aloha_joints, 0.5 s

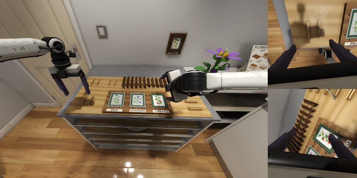R joints 106 44 -113 121 -132 67 -16, 556 -169 141, 69 1 -72, -69 -27 -67, 116. L joints 113 47 -123 77 -68 84 29, 512 355 124, -10 -2 -99, 11 -99 0, 115. Torso joints 387. Base. Head 3 43. Camera 153 3 502, 73 3 -68, 4 -100 0
[1.979, 0.827, -2.144, 1.343, -1.186, 1.472, 0.504, 0.90, 1.846, 0.766, -1.970, 2.108, -2.305, 1.174, -0.281, 0.90, 0.387, 0.000, 0.000, 0.000, 0.044, 0.750]

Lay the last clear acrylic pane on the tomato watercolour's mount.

[1.980, 0.827, -2.144, 1.344, -1.186, 1.473, 0.505, 0.90, 2.081, 0.919, -2.162, 2.075, -2.173, 0.988, -1.231, 0.90, 0.387, 0.000, 0.000, 0.000, 0.044, 0.750]
